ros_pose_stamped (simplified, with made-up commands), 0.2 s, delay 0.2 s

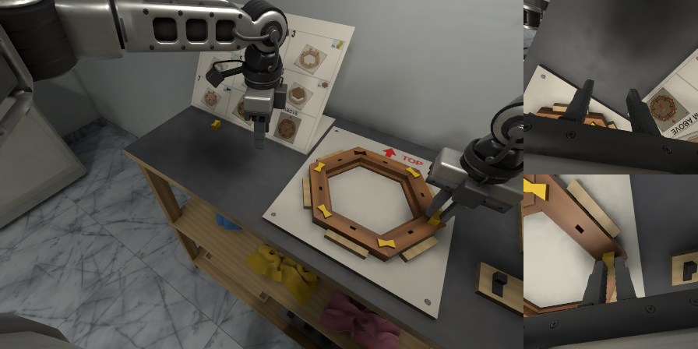R 441 -240 58, 1 0 -100, -34 -94 0, 12. L 517 121 110, 0 0 -100, 100 8 0, 46. Base. Camera 115 20 444, 65 16 -74, 25 -97 0
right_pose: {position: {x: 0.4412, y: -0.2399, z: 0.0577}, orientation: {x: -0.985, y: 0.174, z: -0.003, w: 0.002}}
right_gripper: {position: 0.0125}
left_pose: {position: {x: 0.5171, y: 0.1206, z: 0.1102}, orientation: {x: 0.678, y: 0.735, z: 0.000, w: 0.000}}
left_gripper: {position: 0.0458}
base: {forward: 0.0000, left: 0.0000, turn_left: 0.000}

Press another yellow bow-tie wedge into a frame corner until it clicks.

right_pose: {position: {x: 0.4404, y: -0.2397, z: 0.0437}, orientation: {x: -0.985, y: 0.173, z: -0.002, w: 0.001}}
right_gripper: {position: 0.0000}
left_pose: {position: {x: 0.5176, y: 0.1203, z: 0.1097}, orientation: {x: 0.679, y: 0.734, z: -0.001, w: 0.000}}
